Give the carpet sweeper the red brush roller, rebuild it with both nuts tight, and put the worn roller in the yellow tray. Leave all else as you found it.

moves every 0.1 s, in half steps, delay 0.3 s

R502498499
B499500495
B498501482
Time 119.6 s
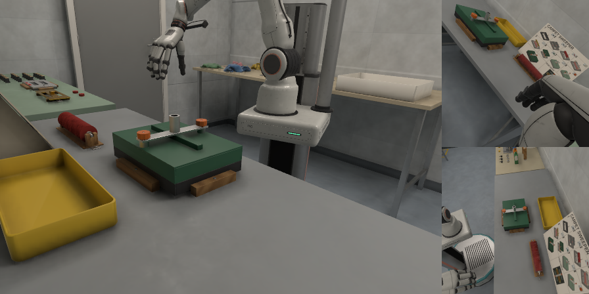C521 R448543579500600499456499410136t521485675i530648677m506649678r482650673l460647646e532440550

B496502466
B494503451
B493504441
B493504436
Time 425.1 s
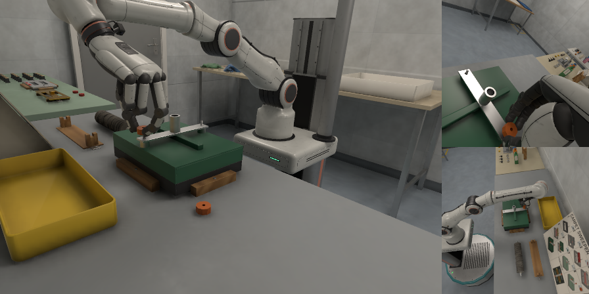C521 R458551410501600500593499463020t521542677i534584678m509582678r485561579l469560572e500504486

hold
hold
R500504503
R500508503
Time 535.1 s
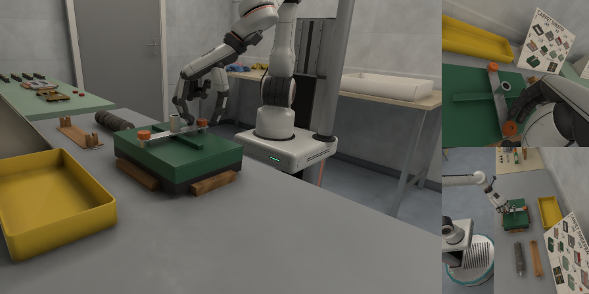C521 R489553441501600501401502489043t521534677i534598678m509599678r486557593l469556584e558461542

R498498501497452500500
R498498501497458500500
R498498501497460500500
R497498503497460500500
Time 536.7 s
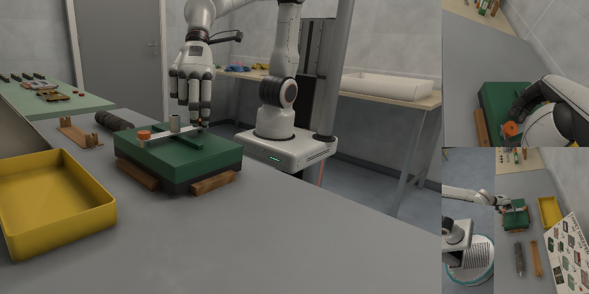C521 R489553441500600499503499400043t521534677i534598678m509598678r486557593l469556584e559461539

R497502500502406499500
R500502500503402497500
R500502497505416496500
R500500497505454496500
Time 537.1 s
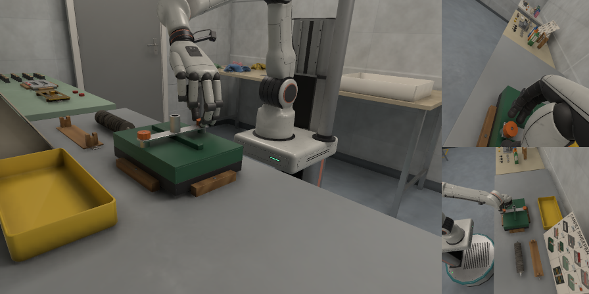C521 R489553441499600499558500418043t521534677i534598678m509598678r486557593l469556584e544463528

hold
hold
R501500502
hold
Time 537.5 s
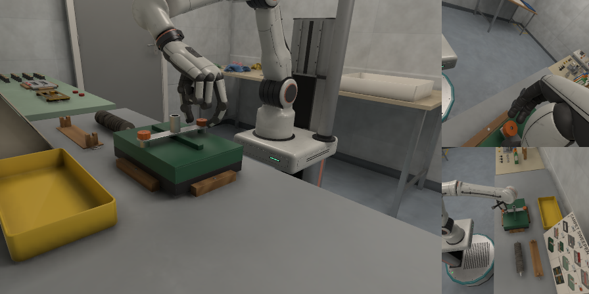C521 R488553440500600499593500463043t521534677i534598678m509598678r486557593l469556584e531468515

hold
R503498500
hold
hold
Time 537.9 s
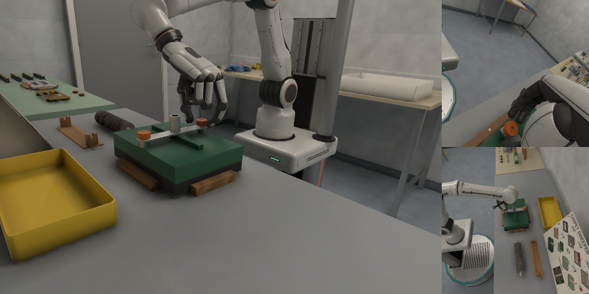C521 R489553440501600500593499462043t521534677i534598678m509598678r486557593l469556584e531468515

hold
Rt500505500i500497500m500496500
Rm500495500
Rt500505500i500497500m500495500
Rt500504500i500496500m500495500
Rt500504500m500495500
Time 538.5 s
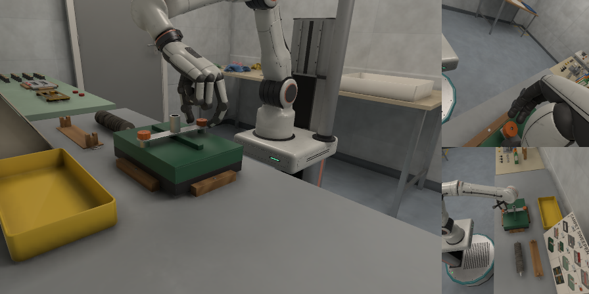C521 R489553440501600500593499462041t521535677i534597678m509597678r486557593l469556584e531468515

Rt500504500i500496500m500495500
Rt500504500i500496500m500495500
Rt500504500m500495500
Rt500499500i500496500m500495500
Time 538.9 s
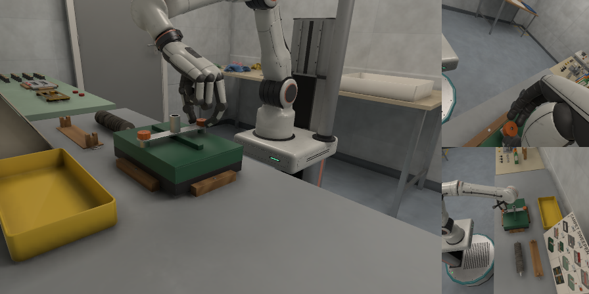C521 R489553440501600500593499462028t521542677i534593678m509590678r486557593l469556584e531468515

Rt500501500i500501500m500499500
Rt500506499i500499500m500499499r500500499
Rt501512497i499497499m500497498r500500496l501501496
Rt501514496i499495498m500495497
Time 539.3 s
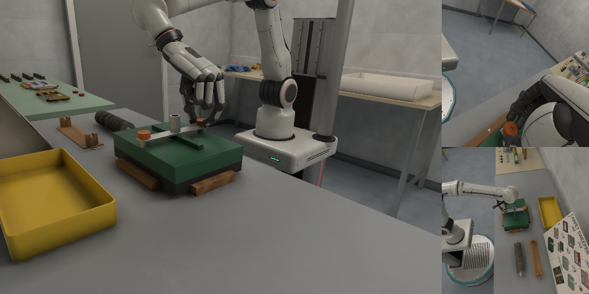C521 R489553440501600500593499462022t521543677i534589678m509585678r486557593l469556584e531468515

Rr500500496l501501496
R503498503499516498500i499494499m500494498r500500496l501501497
R503498503500554500500r500501496l501501497
R503498503500584500500r500501496l500501497
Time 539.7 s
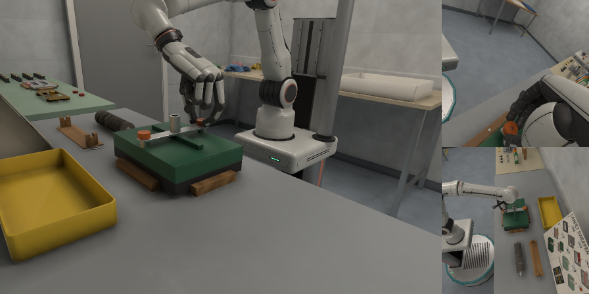C521 R489553440501600500593499462020t521546676i533589677m509585677r486557589l470557580e531468515

R503498503498596501500t502513497r500501496l500501497
R503498503497594503500
R504498505497586503500i500496499r499501497l500501497
R504500505497576503500
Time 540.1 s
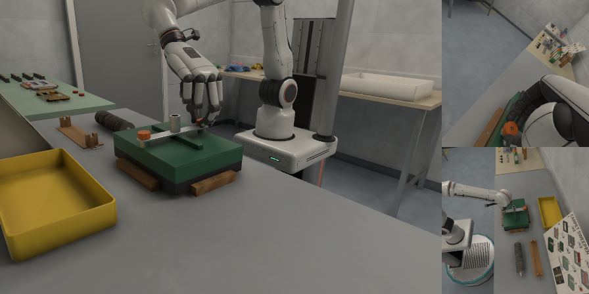C521 R489553440502600502567500426020t520545676i533588678m509584678r486558585l470558577e537465522

R504500505497570503500r499502498l500501498
R505500503497564503500
R504500502498554504500
R504500502500544503500t504513497r500502499
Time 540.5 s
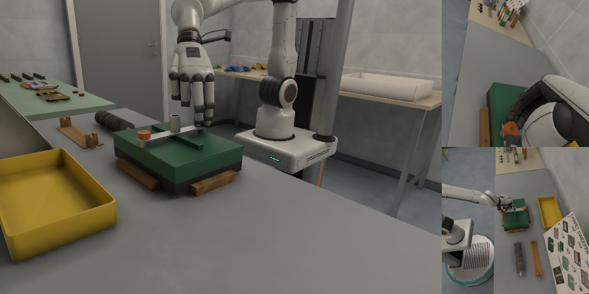C521 R489553440502600501511500401019t520545677i534588678m509584678r486558581l469559573e553461535

R504500502500542503500
R504500502500542503500
R504500502501542502500
R504500502500542500500
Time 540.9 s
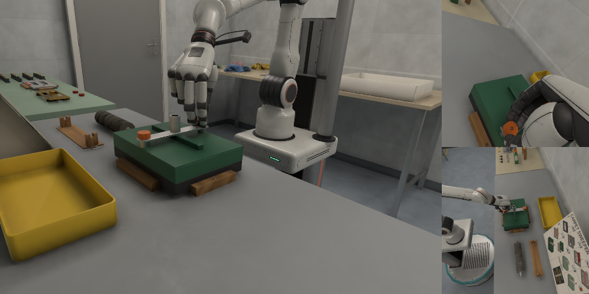C521 R489553441502600500467500405019t520546677i534588678m509585678r486561580l469560573e564462545

R504500502500540500500
R504500502501538502500
R506502501501540502500t504512497i498494498m499493497
R504502499501540502500
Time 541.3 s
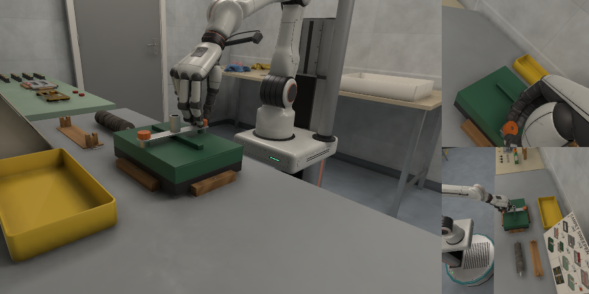C521 R489553441502600499442501418019t520546677i534589678m509585678r486561580l469560573e566463548

R503502500501542502500
R503500500501550502500
R503500500503556500500
R503500500503556500500
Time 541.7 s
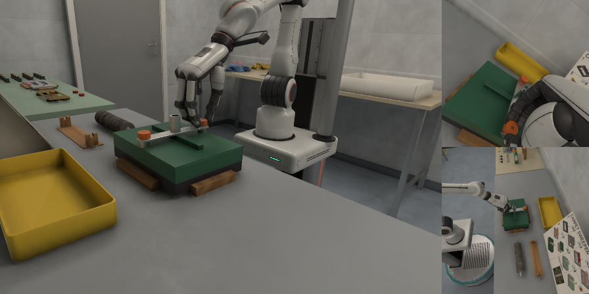C521 R489554441501600499420500439019t521546677i533589678m508585678r486561580l469560573e565463551

R503500500503564500500
R502500499502582499500
R502500499502594499500
R503500497503602500500
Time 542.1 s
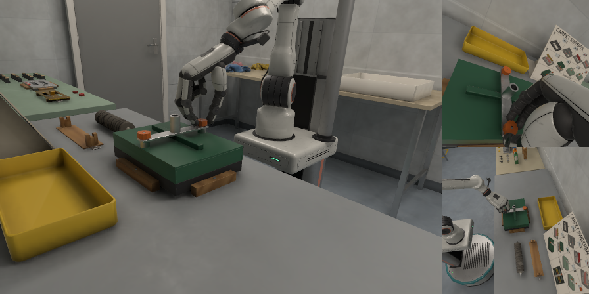C521 R489553441501600499403500478019t522547677i533590678m508585678r486561580l469560573e561462547

R502500496504606499500
R500500497503608497500
R500500497503610497500
R499500498503612497500
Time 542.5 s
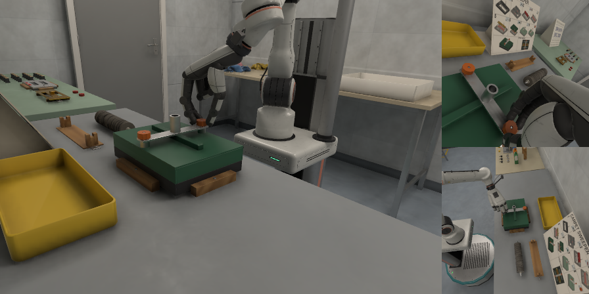C521 R490553441500600498413500549019t523547677i533590678m508585678r486561580l469560573e554462529

R499500498503612497500t500511497i499492498
R499500498500612497500
R498500501500610497500
R498498501500606497500
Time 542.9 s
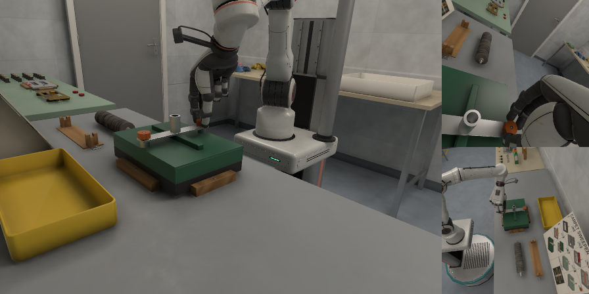C521 R490554440499600500478500598019t523547677i533590678m508584678r486561580l469560573e544468505

R498498501499600498500
R497498503499594498500t505512497m500496499
R498498504497588497500
R498498504496578498500t510512497m500498500
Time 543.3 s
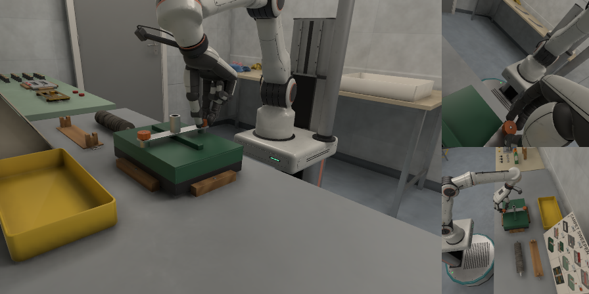C521 R490554439499600501556499583017t518547676i534589678m508583677r486561580l469560573e531476496

R495498507497550500500
R496498508
Rt512511497m500498499
hold
